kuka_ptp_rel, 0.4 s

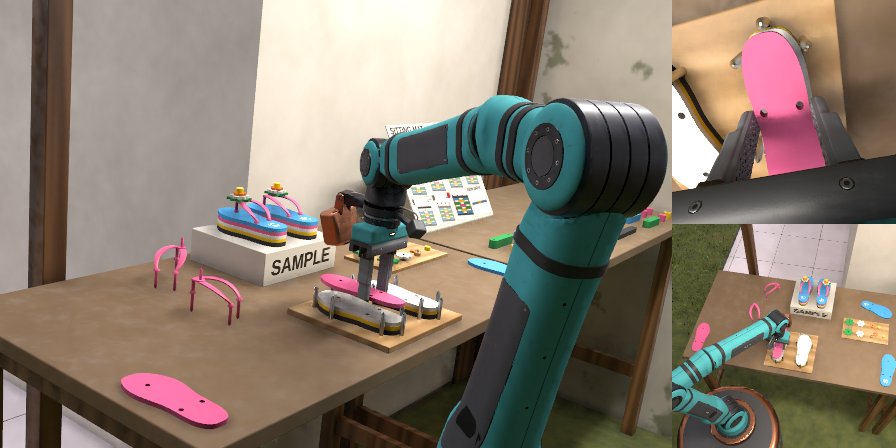R joints 15 -20 127 0 73 -34, 427 -99 76, 0 0 -100, -32 95 0, 45. Camera -636 732 526, 80 -55 -25, -54 -83 11

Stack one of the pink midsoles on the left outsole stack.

PTP_REL {A1 0.13, A2 0.46, A3 1.79, A4 0.00, A5 -2.25, A6 -0.14}
GRIP(41.7)
